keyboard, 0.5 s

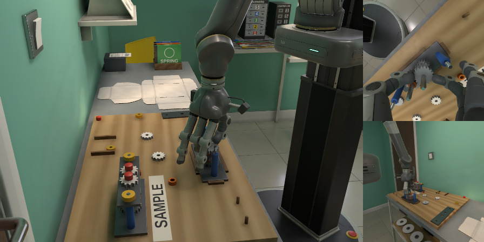R 81 473 832, 0 100 0, -61 0 -79, 37, tips 0 -31 159, 30 94 176, 0 29 161, -30 95 176. Base. Camera 555, 0 43 90, 100 0 0

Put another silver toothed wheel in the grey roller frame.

> r5 z5 thumb 0 -13 4 middle 0 17 7
